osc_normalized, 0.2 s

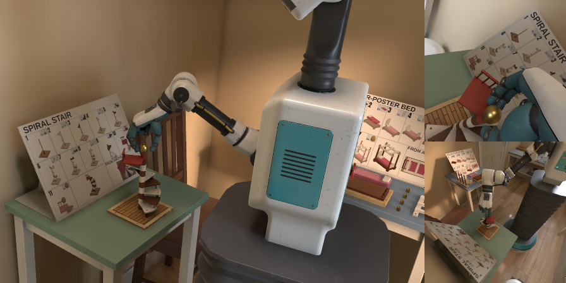R 481 -334 226, -1 -1 -100, 92 39 -1, 29, tips 15 25 124, 24 69 125, 7 69 125, -10 40 66, -21 39 59. Base. Camera -84 852 872, 26 -87 -42, -94 -33 10

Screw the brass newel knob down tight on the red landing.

[-0.005, 0.001, 0.000, 0.000, 0.006, 0.610, 0.39, 0.000, 0.000, 0.000, 0.000, 0.000, 0.000, 0.000, 0.000, 0.000, 0.000, 0.000, 0.000, 0.000, 0.000, 0.000, 0.000, 0.000, 0.000]
